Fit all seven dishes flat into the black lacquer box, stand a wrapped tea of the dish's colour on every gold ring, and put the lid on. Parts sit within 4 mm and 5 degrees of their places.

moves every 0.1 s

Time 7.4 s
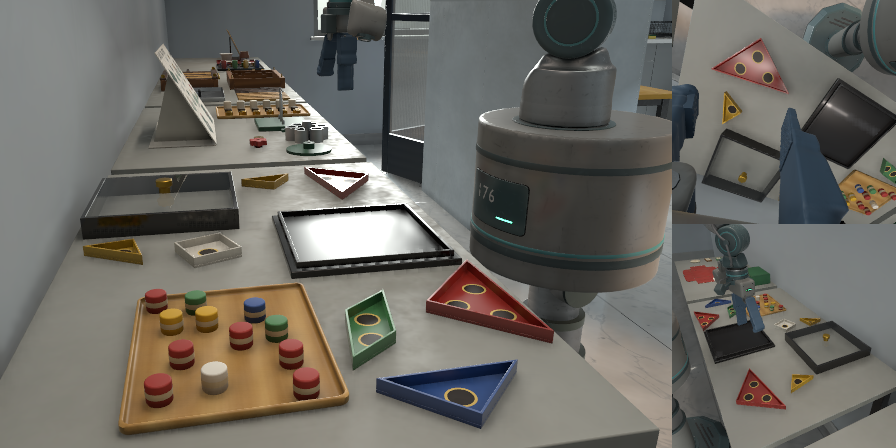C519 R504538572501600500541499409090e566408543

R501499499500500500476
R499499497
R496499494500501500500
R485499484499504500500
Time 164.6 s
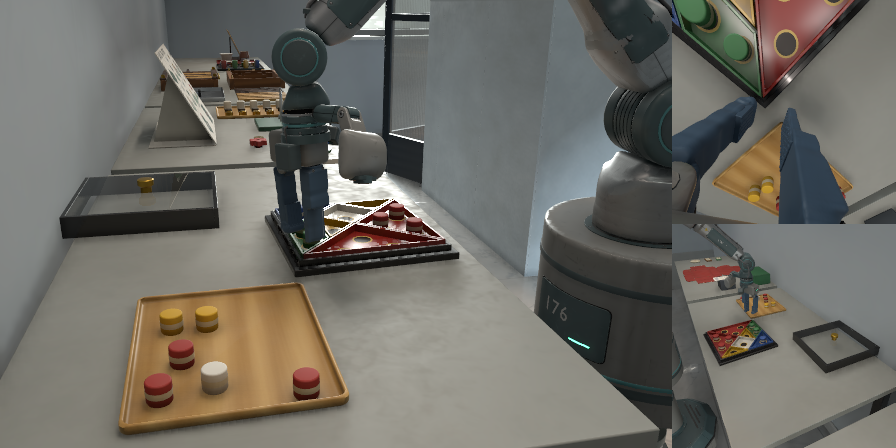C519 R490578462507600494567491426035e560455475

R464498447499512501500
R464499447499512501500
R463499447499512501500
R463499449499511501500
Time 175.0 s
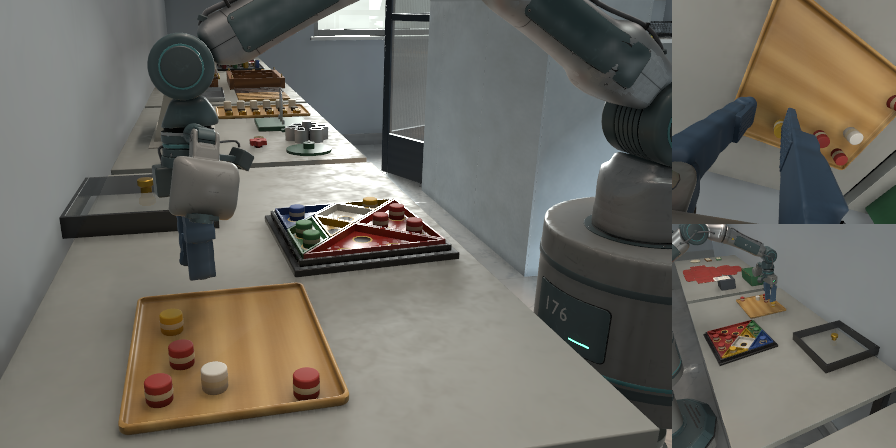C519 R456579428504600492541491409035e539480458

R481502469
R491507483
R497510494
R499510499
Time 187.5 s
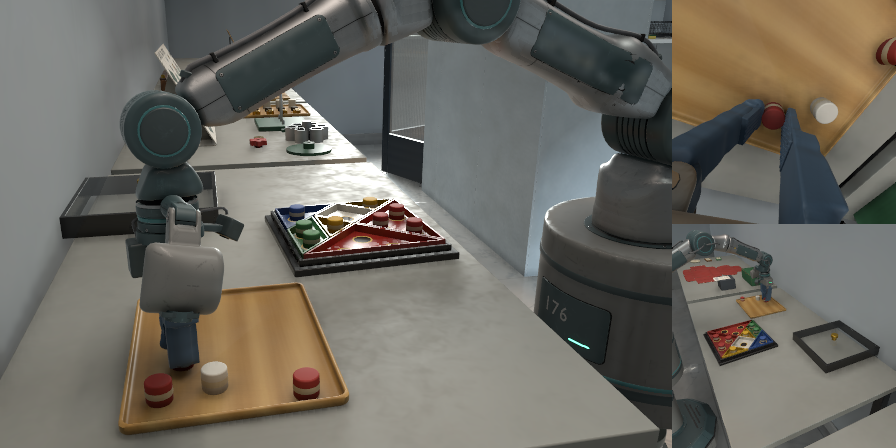C519 R458591400504600492541491409026e537493443

R502498500500500500500
hold
R501499500
R501498501
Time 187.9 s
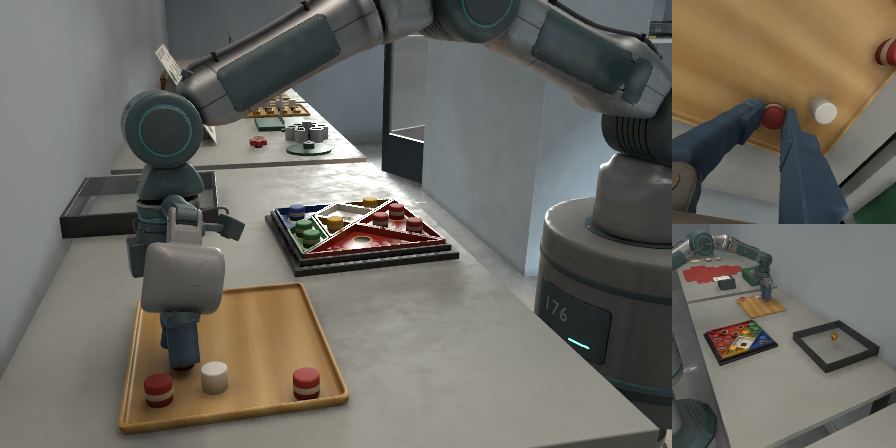C519 R459591400504600492541491409026e537493443

R501493501
R501485501
R503472503
R507463508
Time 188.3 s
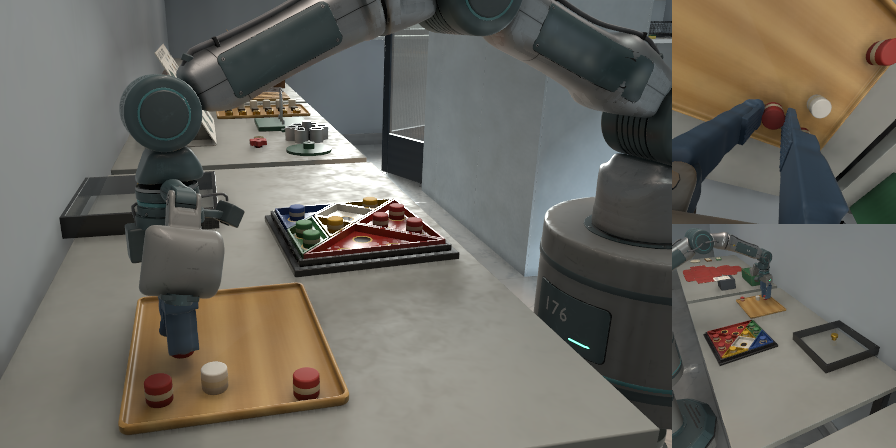C519 R459585401504600492541491409026e539490444

R517468519
R527480532
R535491542
R540496548
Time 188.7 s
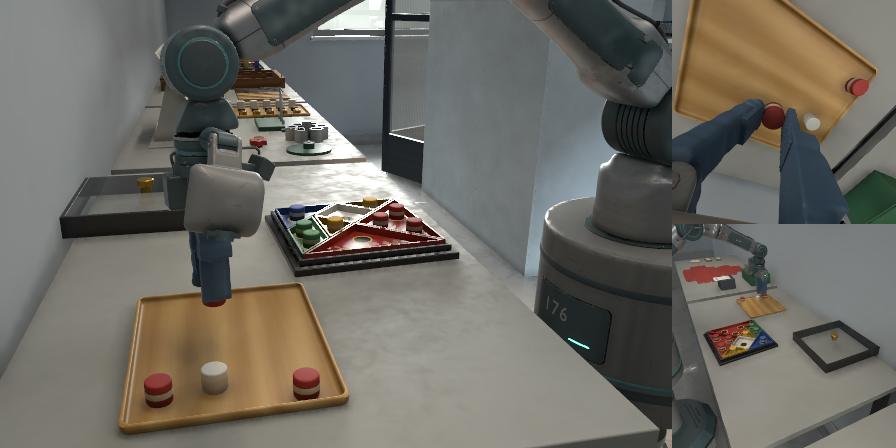C519 R468576413503600491541491409026e547473452

R542499551
R542499552
R542499551
R543499550
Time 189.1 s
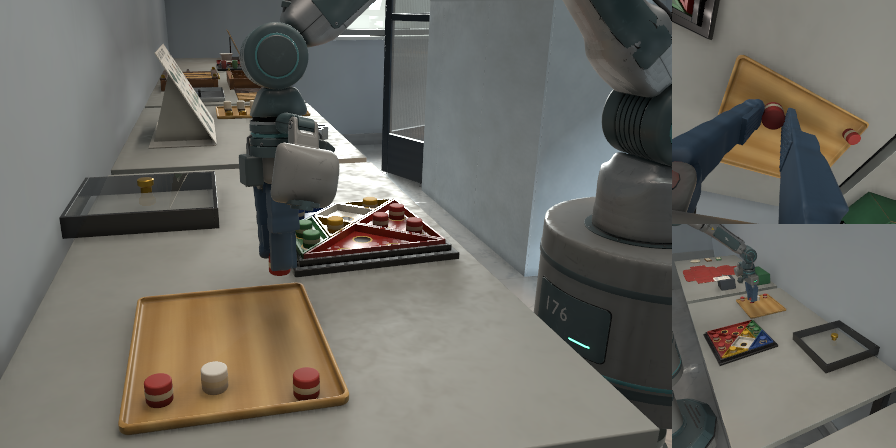C519 R484576432503600491541490409026e559457464

R543499551
R542499551
R542499551
R542499551
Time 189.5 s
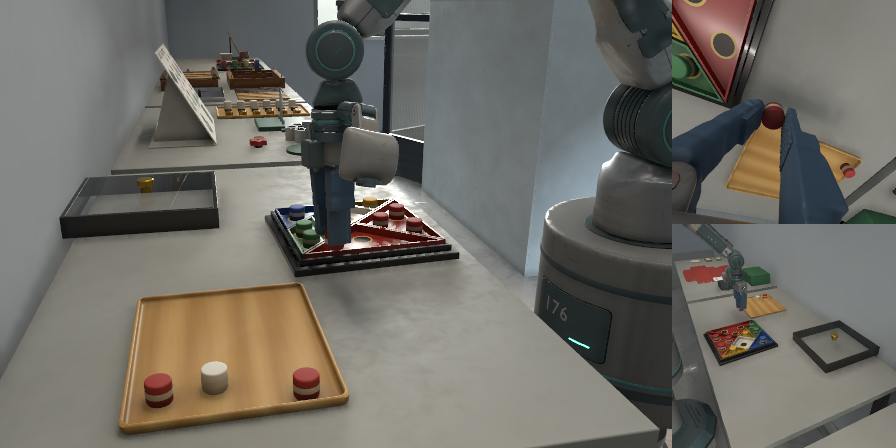C519 R503576457503600491541490409026e571448474

R542499551
R541499550
R538499546
R533499540
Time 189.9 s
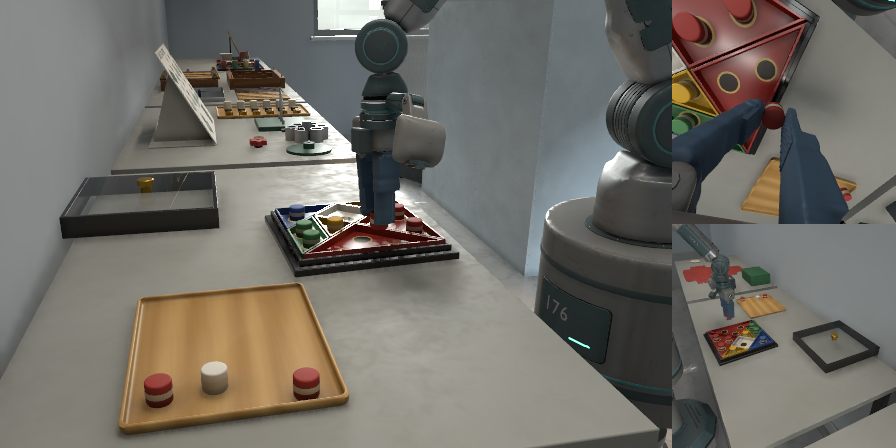C519 R520576478503599490541490409026e583442483

R522501526
R511503513
R504507505
R502509502501500500500
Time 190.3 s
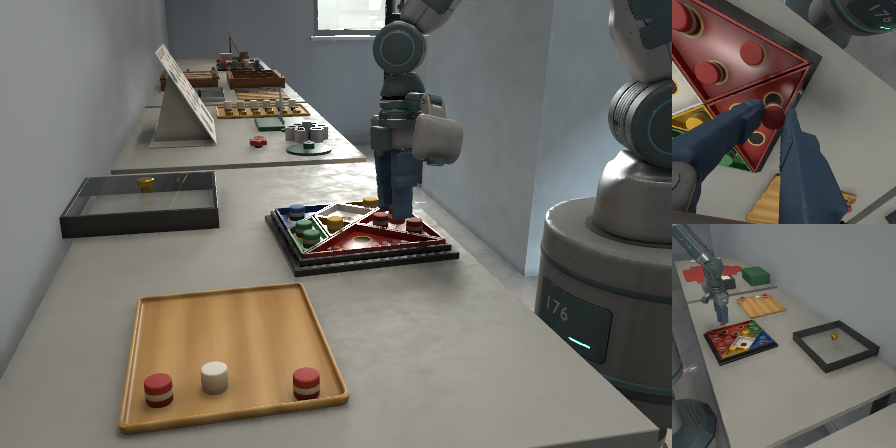C519 R526578485504600491541490409026e585441485

hold
R500501500
hold
hold
R501498499
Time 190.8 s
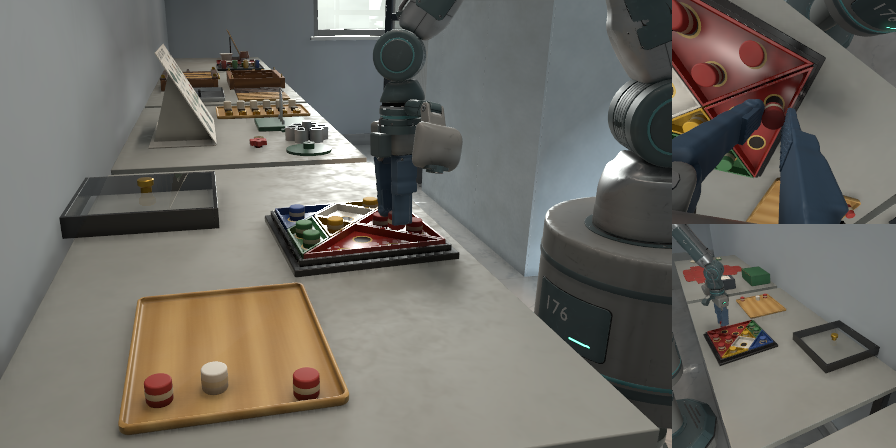C519 R526579486503600492541491409026e584441486

hold
hold
R501499498
hold
hold
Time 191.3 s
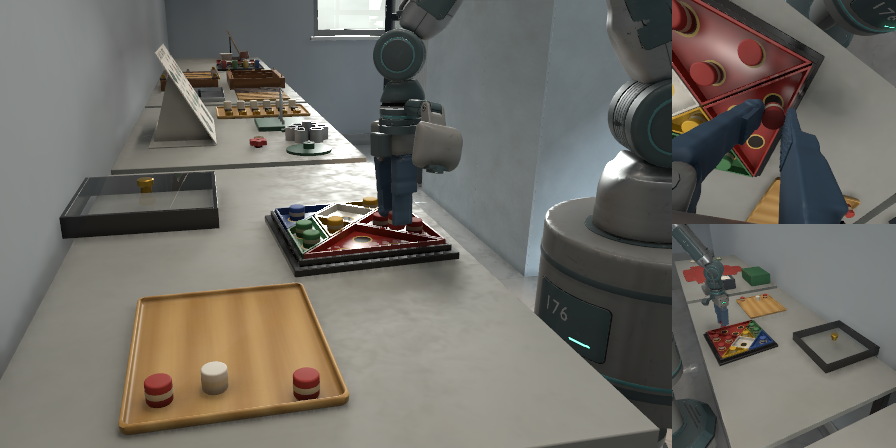C519 R526579485503600492541491409026e584441485

hold
R502501500
R502505500
R501510500
